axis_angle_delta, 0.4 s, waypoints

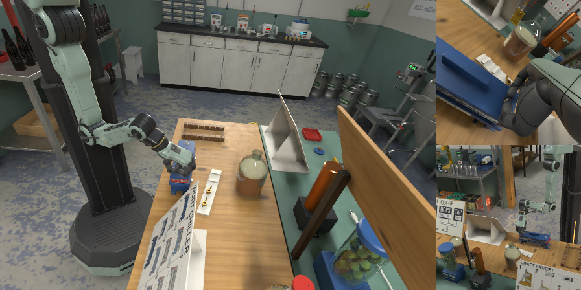R 417 265 95, 0 0 -100, 53 85 0, 6, tips 22 37 129, 24 71 131, 8 53 81, -14 50 73. Base. Camera 1025 3 757, -65 46 -61, 52 85 9

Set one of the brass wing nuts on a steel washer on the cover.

position: 0.0 0.0 0.0; gripper: 1.1; thumb: 0.0 -0.3 0.0; index: -0.1 0.6 0.0; middle: 0.0 0.0 0.8; ring: 0.0 -0.1 0.7
base: 0.0 0.0 0.0
